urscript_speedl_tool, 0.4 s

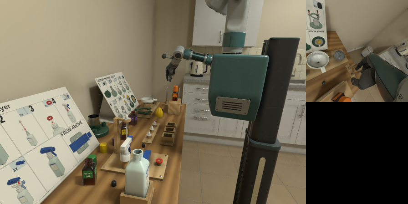R 125 190 1314, -1 100 0, -33 0 94, 14, tips 15 26 124, 15 67 125, 6 43 74, -10 41 66, -22 39 60. Base. Camera 420, 1 27 96, 100 -3 0

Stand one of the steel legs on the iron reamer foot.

speedl(in_tool([-0.207, 0.114, 0.014, 0.00, 0.01, 0.39]), a=5)
rq_move(217)
set_thumb([0.000, 0.000, 0.000])
set_index([0.000, 0.000, 0.000])
set_middle([0.000, 0.000, 0.000])
set_ring([0.000, 0.000, 0.000])
set_little([0.000, 0.000, 0.000])
set_base([0.000, 0.000, 0.000])
